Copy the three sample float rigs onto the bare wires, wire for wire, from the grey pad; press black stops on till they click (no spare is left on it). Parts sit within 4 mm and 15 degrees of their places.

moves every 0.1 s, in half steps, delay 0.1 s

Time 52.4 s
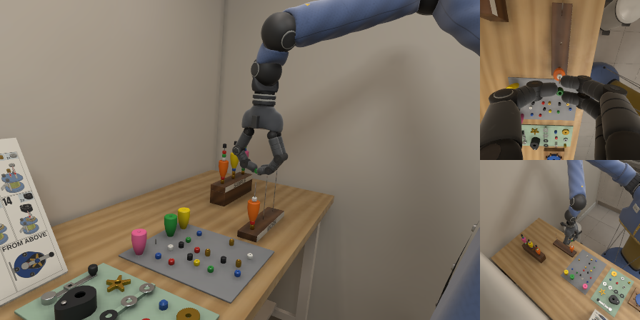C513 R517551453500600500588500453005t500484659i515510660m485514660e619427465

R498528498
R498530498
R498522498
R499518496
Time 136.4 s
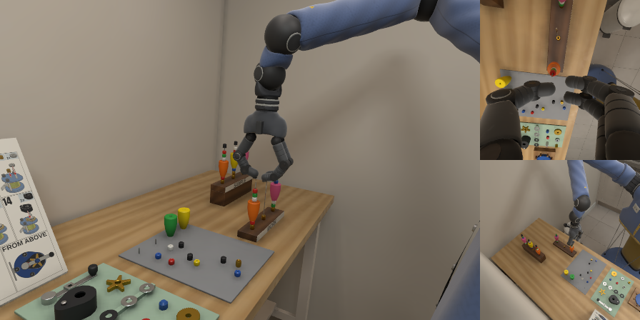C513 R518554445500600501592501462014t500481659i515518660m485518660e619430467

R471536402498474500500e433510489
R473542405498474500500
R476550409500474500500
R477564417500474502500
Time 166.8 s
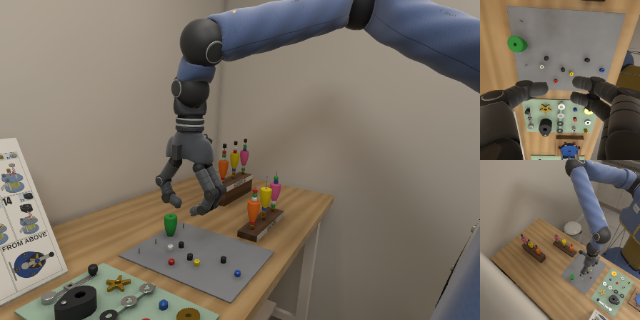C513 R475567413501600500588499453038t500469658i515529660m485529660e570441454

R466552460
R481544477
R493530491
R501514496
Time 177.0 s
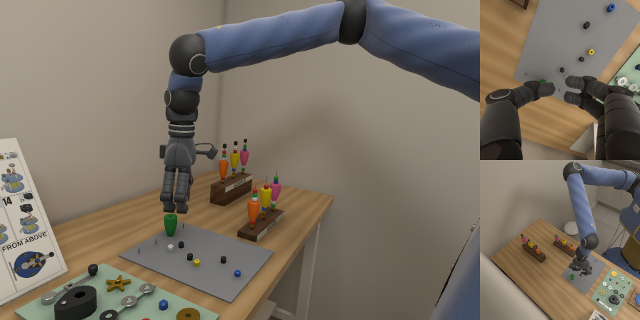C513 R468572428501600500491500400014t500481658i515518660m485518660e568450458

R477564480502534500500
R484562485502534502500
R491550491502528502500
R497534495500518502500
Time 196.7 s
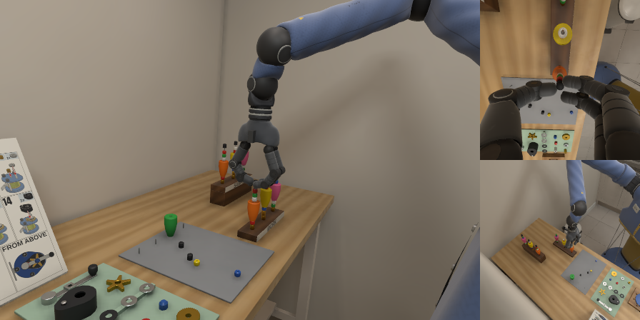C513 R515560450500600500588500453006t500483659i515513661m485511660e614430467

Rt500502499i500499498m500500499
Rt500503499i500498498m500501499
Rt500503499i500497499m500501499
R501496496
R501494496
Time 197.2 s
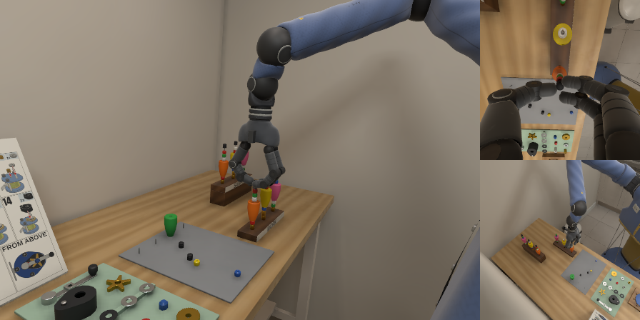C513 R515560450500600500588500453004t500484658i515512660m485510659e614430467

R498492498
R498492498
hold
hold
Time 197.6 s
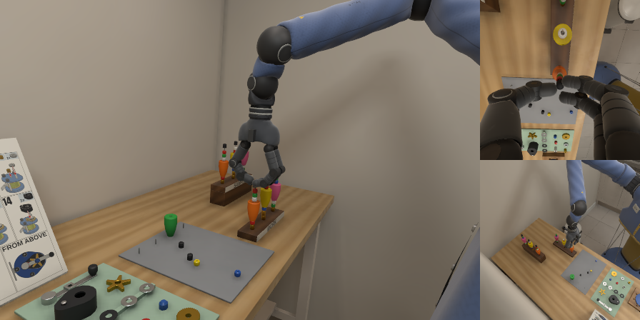C513 R515559450500600500588500453005t500484658i515512661m485509659e614430466

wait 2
Rt500501500i500499500
Rt500499500i500501500m500501500
Rt500497500i500502500m500503500
Rt500496500i500504500m500504500
Ri500504500m500504500
Rt500499500i500504500m500505501
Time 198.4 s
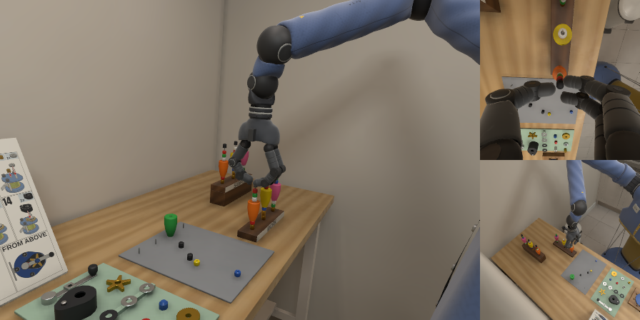C513 R515559450500600500588500453011t500480659i515515661m485512659e614430466

Ri500502499
Rt500501500m500503501
hold
R501494496
R501478496m500501500
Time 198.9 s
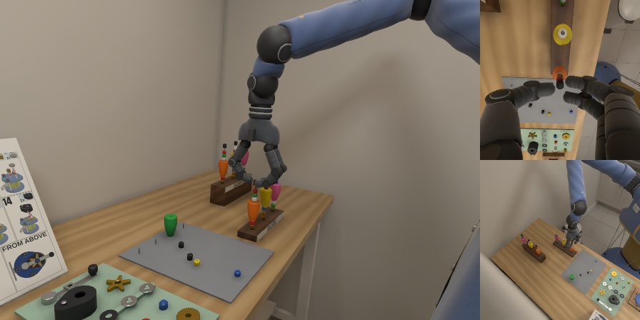C513 R515559450500600500588500453014t500480659i515518660m485517660e614430466

R497462493
R479460478500490500500
R458470461500480500500e461480478
R444494447500472500500e439488476
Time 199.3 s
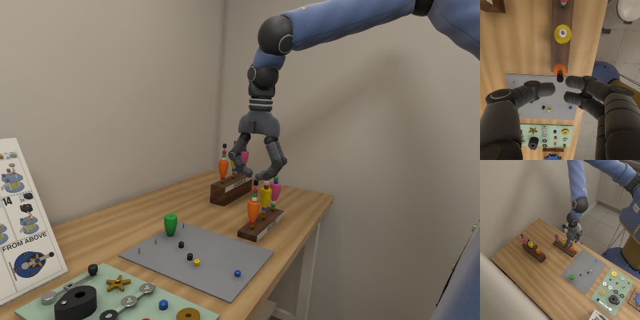C513 R514553449500600500590500455014t500481659i515518660m485518660e614427464

R438516442500466500500
R440532442500464500500
R442536442500466502500
R446540443500466502500
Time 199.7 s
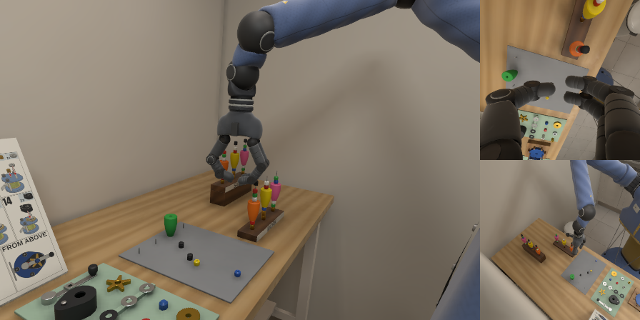C513 R501556437501600500598499478014t500481659i515518660m485518660e599426459

R448546445500464502500e426522480
R448550447500464502500
R449554449500466502500
R453560454500466502500
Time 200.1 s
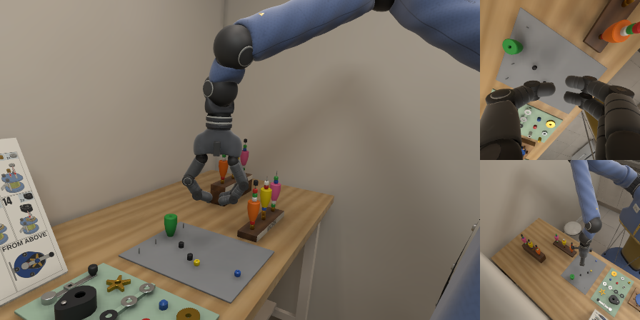C513 R489566426501600500600499505014t500481659i515518660m485518660e582430454

R458562459500466502500
R467568466500466502500
R476568474502466502500e450534486
R486554484502472502500
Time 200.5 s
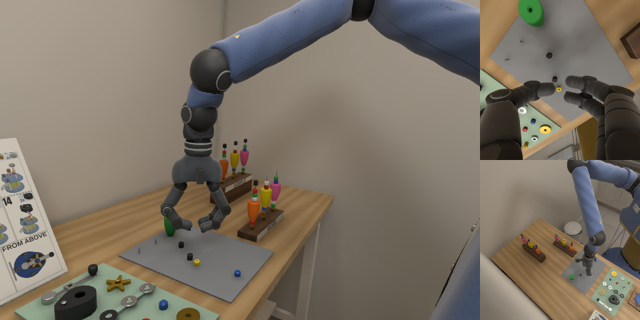C513 R480580417501600500595499530014t500481659i515518660m485518660e568438451

R495536491500480500500
R501516496
R502504498500498502500
hold
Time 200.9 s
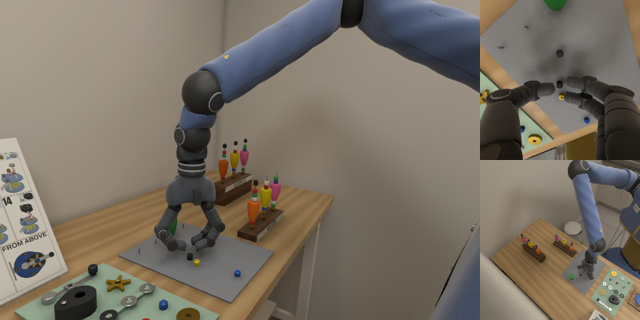C513 R478589415501600500589499545014t500481659i515518660m485518660e562442449

R500498498
R498500498
R498508500
R498516500
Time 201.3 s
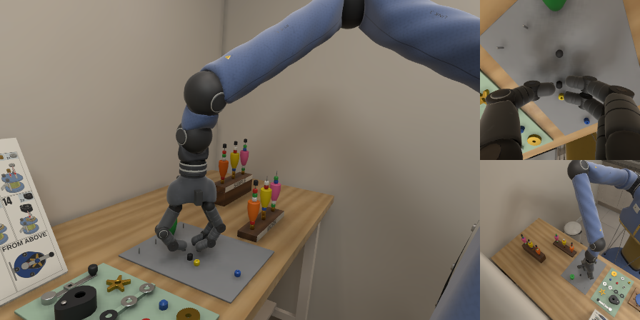C513 R478589415500600500589500545014t500481659i515518660m485518660e563442450

R498520500
R500520498
R500516498
R501510496
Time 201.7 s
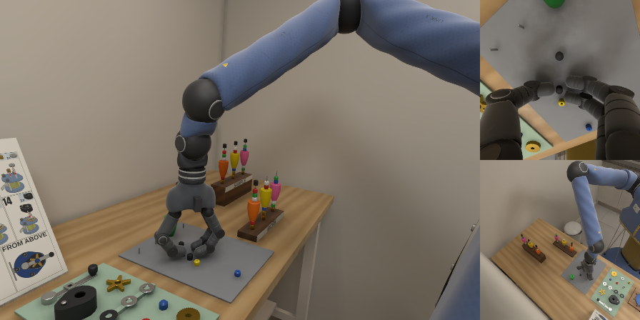C513 R478594416500600500589500545014t500481659i515518660m485518660e561445450

R499504496
hold
hold
Rt500504500i500496500m500496500
R500498498t500505500i500495500m500495500
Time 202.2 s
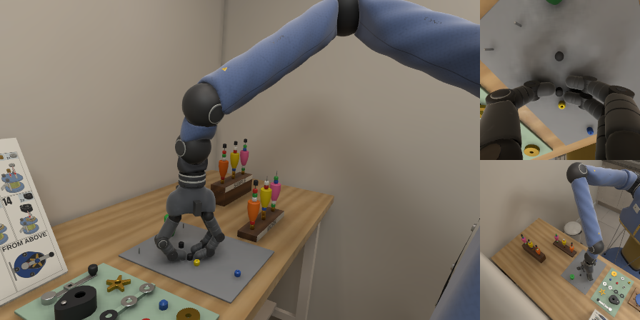C513 R478595416500600500589500545014t500481659i515518660m485518660e561446451

Rt500505500i500495500m500495500
Rt500504500i500495500m500495500
Rt500498500i500495500m500500499
Ri500495500
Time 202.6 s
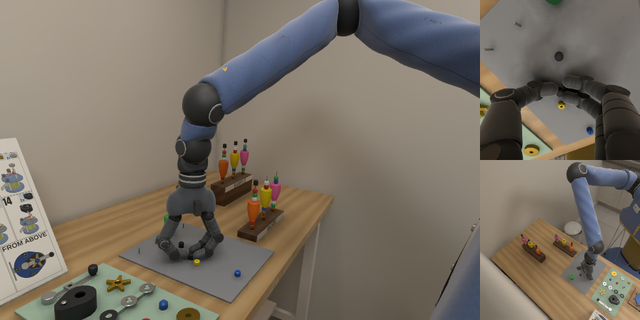C513 R478595416500600500589500545005t500485659i515513660m485514661e561446451

Rt500501499i500500499m500498499
Rm500498500
Ri500502500
R498488498
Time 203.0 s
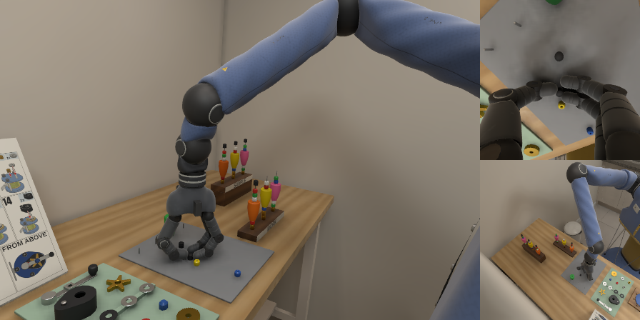C513 R478595416500600500589500545005t500484659i515510659m485514660e561446451

R500478498
R502460498
R506442503
R514424516500508498500e535452495
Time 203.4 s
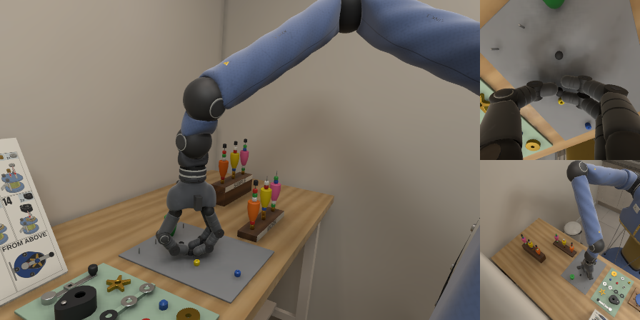C513 R478591416500600500589500545005t500485659i515511660m485514661e563444450

R524414528500518498500
R535414538500526500500
R543420547500530500500
R548428556500530498500
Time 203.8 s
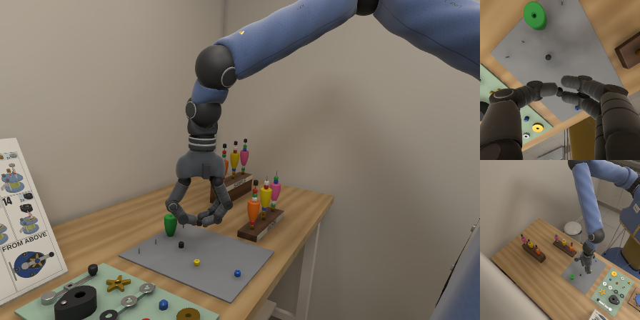C513 R483574422499600500594500534005t500485659i515511660m485514661e575433451

R551434561500530498500e574468518
R555440561500530498500
R557444562500530498500
R558450566500532498500
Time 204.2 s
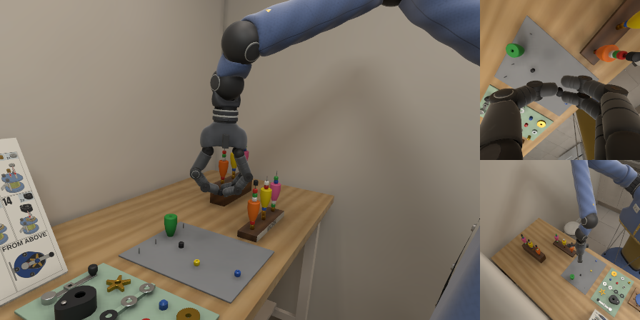C513 R495559435499600500599501512005t500485659i515511660m485514661e592425456

R560454568500532498500e576486518
R562460571500530498500e574488516
R562464571500530498500e574494516
R563470573500530498500e572500516
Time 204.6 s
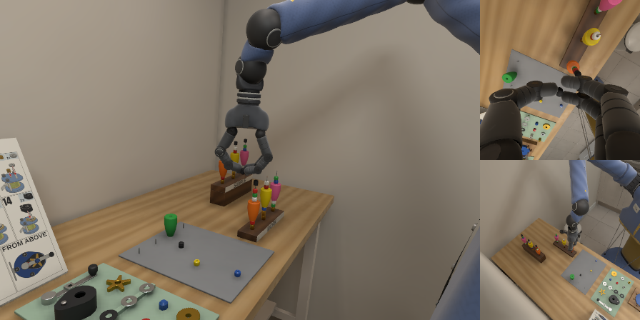C513 R508550450499600500599501488005t500485659i515511660m485514661e611422460

R565480573502530498500e568504517
R559496564502530498500e558512519
R548512552500530498500e541520521
R528522531500524498500
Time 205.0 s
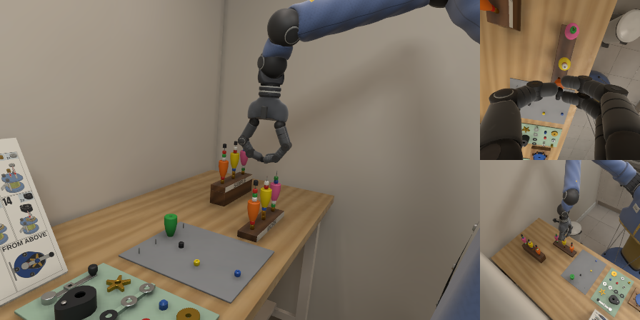C513 R522546466499600500594501465005t500485659i515511660m485514661e626423464

R509524509502518498500
R498514498
R499504496
hold
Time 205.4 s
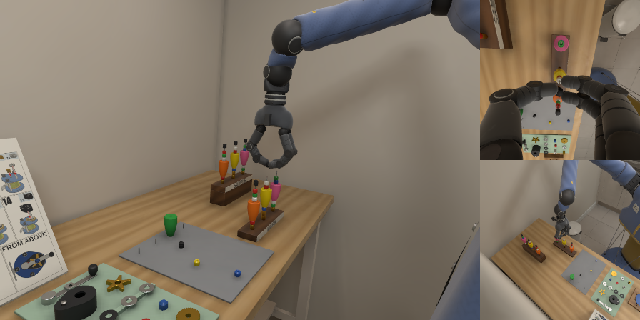C513 R526551471500600500588500453005t500485659i515511660m485514661e629426466

hold
R500514498
R500528498
R500530498
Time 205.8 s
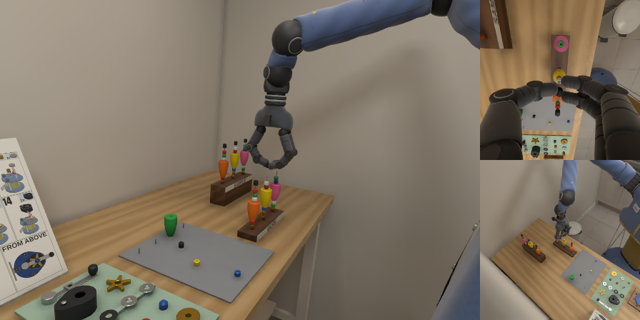C513 R526552471500600500588500453005t500485659i515511660m485514661e629427467

R500522498
R501516496
R501512496
R499506496
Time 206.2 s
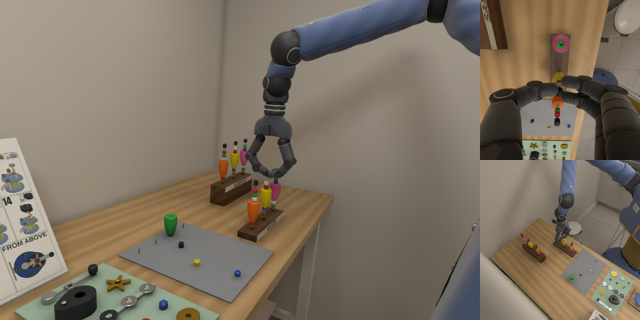C513 R526558471500600500588500453005t500485659i515511660m485514661e628430469

hold
R501498496
hold
Rt500501500
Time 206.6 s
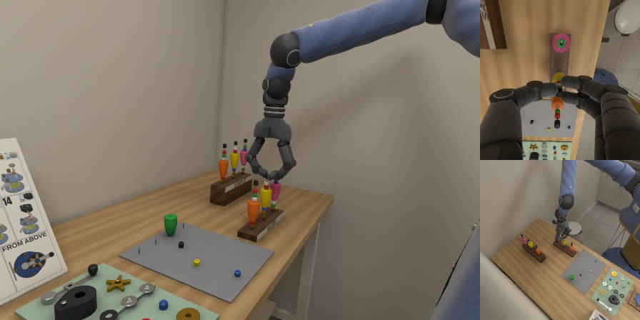C513 R526559471500600500588500453004t500485659i515511660m485513660e627431469

Rt500501500m500499500
Rt500499500i500501500m500501500
Rt500498500i500503500m500503500
Rt500496500i500504500m500504500
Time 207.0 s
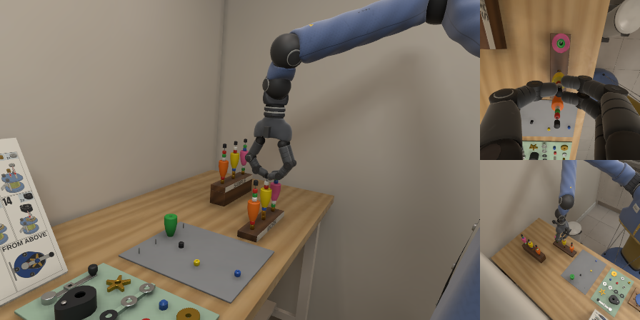C513 R526559471500600500588500453005t500484659i515511660m485513660e627431469

Rt500496500i500505500m500505500
Ri500503500m500503500
Rt500499500i500503500
R498496498
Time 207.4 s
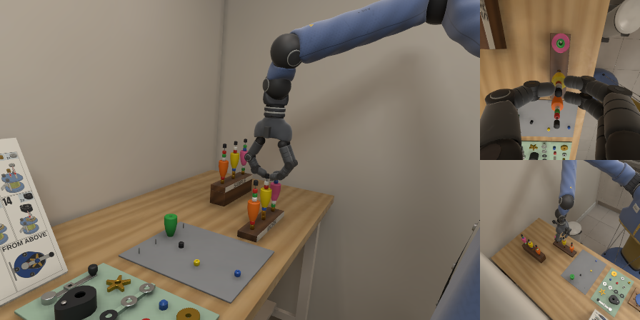C513 R526559471500600500588500453014t500480659i515516660m485518660e627431469

R498488498i500502500
R500478498
R501472496
R501472492e507488493
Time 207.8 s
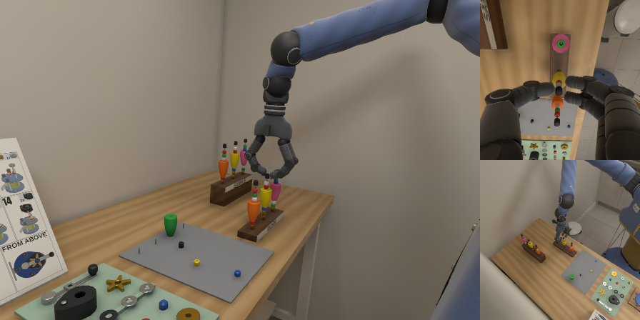C513 R526557471500600500588500453016t500480659i515518660m485518660e628430469

R509482483e511490494
R516492478e514496498
R513502482
R506508489
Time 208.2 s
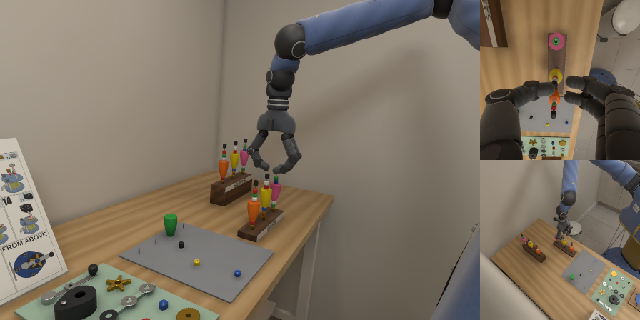C513 R528554468500600500588500453016t500480659i515518660m485518660e630427467

R501512492
R501512496
R500510498
R501512496t500500501
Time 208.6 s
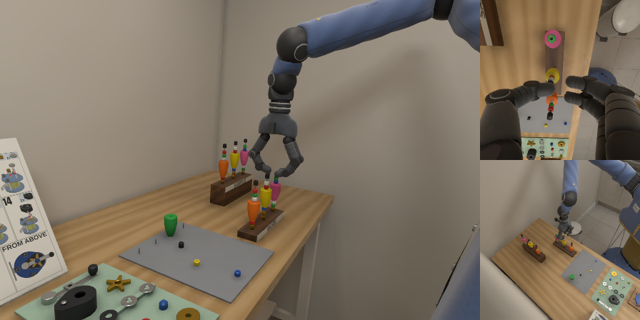C513 R529556467500600500588500453015t500480658i515518660m485518660e631428468

R501514496
R503516496
Rt500499503
R503510496t500498504
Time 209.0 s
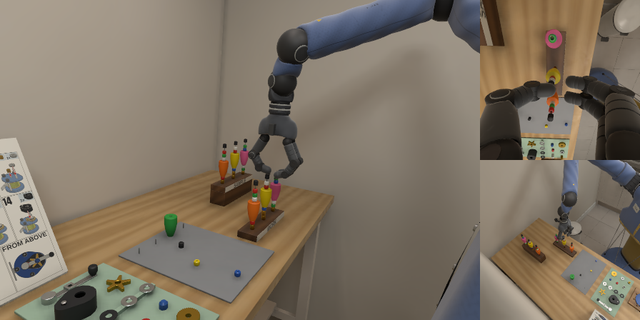C513 R529557467499600501588501453014t500481656i515518660m485518660e631429469

R503500496t500498505
R503490496
R500484500t500498504
R493484505
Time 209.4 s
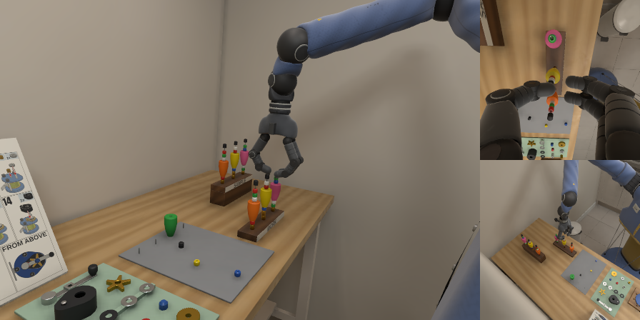C513 R529556467500600500588501453015t500480659i515518660m485518660e631429468

R486488512t500500499
R484494514t500501498
R488506510500502500500e489506504
R495516503e493510507
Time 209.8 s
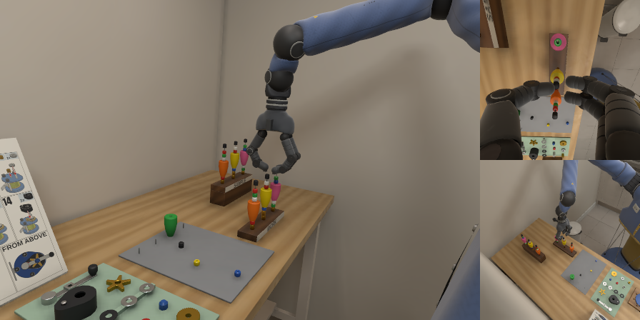C513 R527554470500600500588500453016t500480660i515518660m485518660e629428468

R500520498e494514509
R501520496
R501516496
R500510498
